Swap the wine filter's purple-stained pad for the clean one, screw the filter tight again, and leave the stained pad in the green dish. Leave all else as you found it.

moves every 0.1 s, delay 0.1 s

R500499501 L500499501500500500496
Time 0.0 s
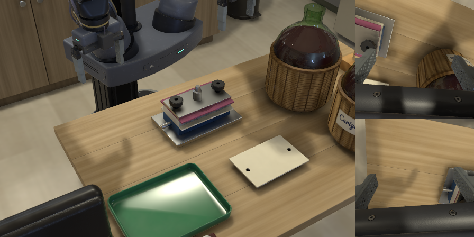C541 R448664487500600500571500571110e410586553 L537652530500600500571500570110e527592608

L499502499500510500500
L497505495500526500490
L495509491500540500500
L494511488500549500489
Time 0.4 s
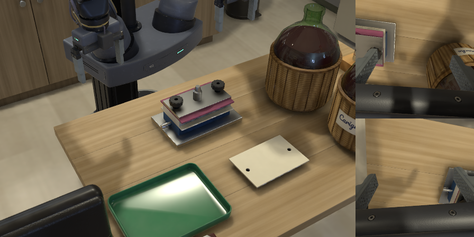C541 R448664487500600500571500571110e410586553 L536654528500600500591500542100e529594606

L494512487500554500500
L494512487500556500494
L493512487499555501500
L493512487499555501495
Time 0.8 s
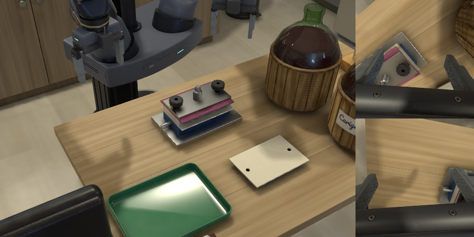C541 R448664487500600500571500571110e410586553 L533660522500600500593500464088e533599600

L494512487500556500500
L494512487500556500494
L493512487499556500500
L494512487499556500494
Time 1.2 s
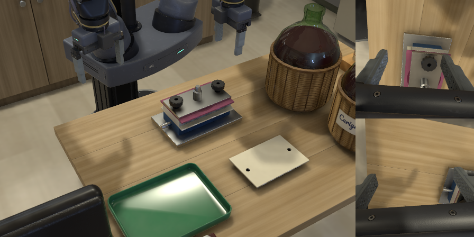C541 R448664487500600500571500571110e410586553 L531665516500600501546501411077e535604595

L494512487500556500500
L494512487500556500494
L493512487499557500500
L494512487499557500494
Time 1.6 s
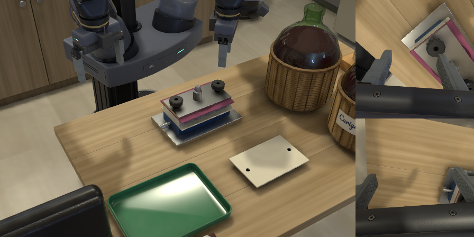C541 R448664487500600500571500571110e410586553 L528671509500600500455500410065e537612587

L494512487500556500500
L494512487500555500496
L494511488499550500500
L495509490499541500500
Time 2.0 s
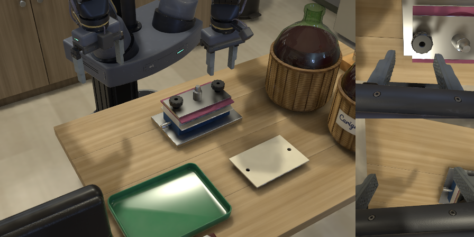C541 R448664487500600500571500571110e410586553 L526676503500600500405500470055e536619581

L497505494500527500500
L499502499500512500500
hold
hold
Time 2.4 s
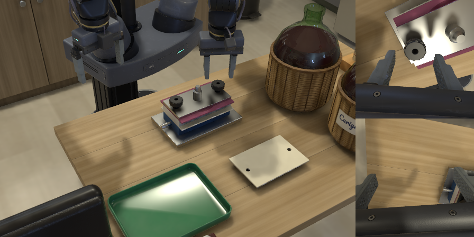C541 R448664487500600500571500571110e410586553 L525678501500600500400500494055e536621579

hold
L500499501500500500500
L500501501
L499510500
L499519500499500501500
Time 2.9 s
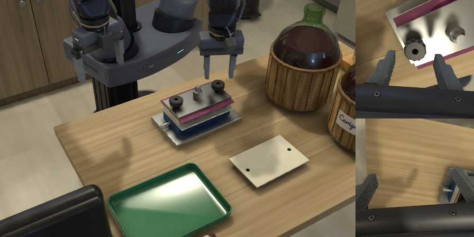C541 R448664487500600500571500571110e410586553 L525680501500600500400500493055e536622579

L500523500
L500520501
L500512501
hold
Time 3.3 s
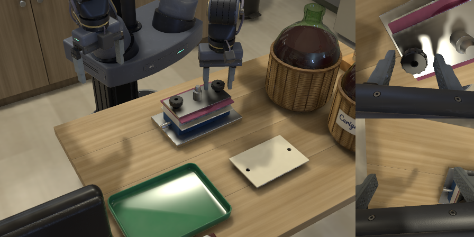C541 R448664487500600500571500571110e410586553 L524688501499600500400499494055e538624578

hold
L500499502500500500467
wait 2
L500499501
hold
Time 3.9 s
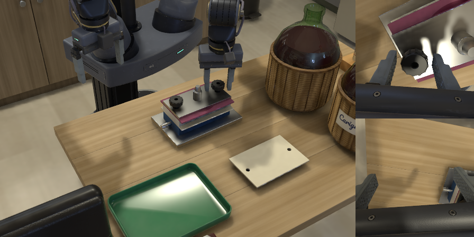C541 R448664487500600500571500571110e410586553 L525688501499600500400499493036e538624578

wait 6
L500498502
hold
hold
L500498502500475499500
L500498502500451499500e496497500
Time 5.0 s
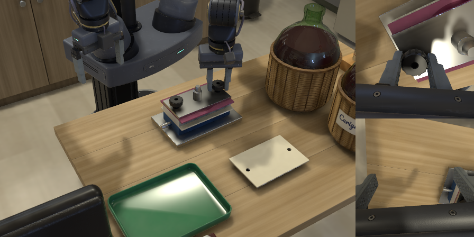C541 R448664487500600500571500571110e410586553 L525688501499600500400499490035e538623578

L500498502500440500500
L499498502500439500500
L499498502500440500500
L499498502501439500500
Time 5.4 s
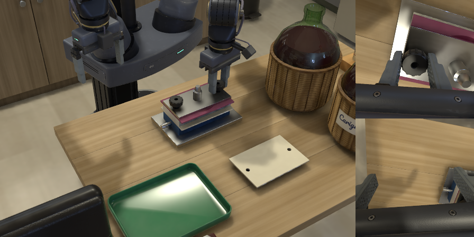C541 R448664487500600500571500571110e410586553 L525688501500600499444499417035e536621579

L499498502501440500500
L499498501501439500500
L499498501501440500500
L499498501501441500500
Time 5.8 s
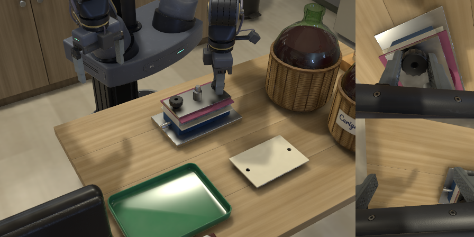C541 R448664487500600500571500571110e410586553 L525688501500600500529500404035e531618579

L499498501501441500500
L499498501500439500500
L499498501500440500500
L499498501500439500500
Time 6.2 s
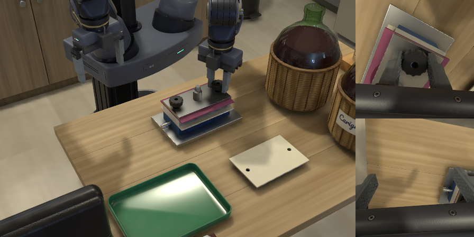C541 R448664487500600500571500571110e410586553 L525688501500600500592500461035e527616579

L499498500500439500500
L500498500500440500500
L500498500500440500500
L500498500500440500500e493499499
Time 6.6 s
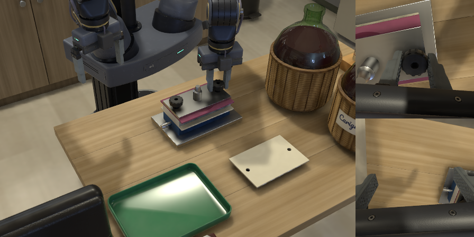C541 R448664487500600500571500571110e410586553 L524688501500600501588500548035e522615578

L500498500500440500500
L500498501500441499500
L500498501500440499500
L500498501500440499500
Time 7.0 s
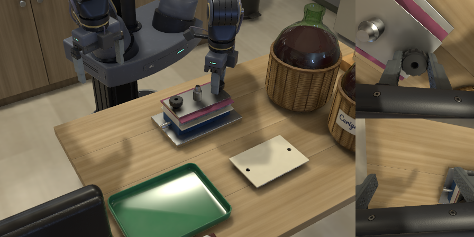C541 R448664487500600500571500571110e410586553 L524688501499600500518500598035e518614578

L500498501500439500500
L500498501500440500500
L500498501500441500500
L500498501501441500500
